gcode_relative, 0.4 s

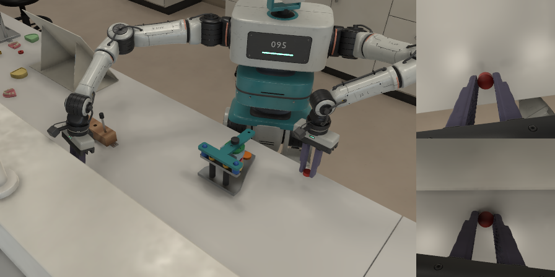R 509 -595 17, 16 -13 -98, -62 -78 0, 25. L 391 141 63, 0 0 -100, -50 -87 0, 26. Base. Camera 1404 4 966, -77 -14 -62, -19 98 1

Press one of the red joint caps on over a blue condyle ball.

T1 G91 G1 X-5.8 Y25.0 Z39.3 A0.0 B-0.1 C4.9 S0.4
T2 G91 G1 X0.0 Y0.0 Z0.0 A0.0 B0.0 C0.0 S0.0
